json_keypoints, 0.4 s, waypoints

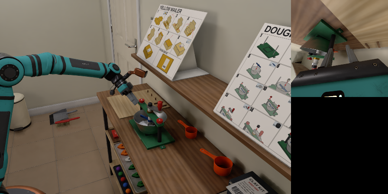R 814 258 94, 49 -51 -71, 42 85 -32, 40. Base. Camera 557 -900 722, 23 86 -45, 96 -27 -2
{"arm": {"points": [754.9, 318.8, 179.1, 801.3, 232.2, 104.1, 826.6, 283.1, 84.9]}, "base": [0.0, 0.0, 0.000]}

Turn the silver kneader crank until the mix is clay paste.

{"arm": {"points": [710.5, 278.6, 207.2, 780.1, 201.3, 140.3, 776.2, 250.6, 106.3]}}
